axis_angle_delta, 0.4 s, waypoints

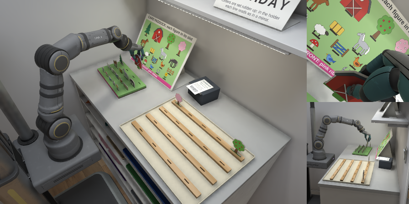R 553 148 158, 9 1 -100, 99 -9 9, 0, tips 12 34 104, 17 44 106, 3 46 105. Base. Camera 41 -696 769, 43 59 -68, 80 -59 -1

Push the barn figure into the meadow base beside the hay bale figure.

position: 0.4 13.2 -1.4; rotation: 0.25 -0.20 -0.95 1.5; thumb: 0.2 1.4 -0.5; index: -0.1 -1.1 -0.4; middle: 0.0 -0.4 -0.2
base: 0.0 0.0 0.0
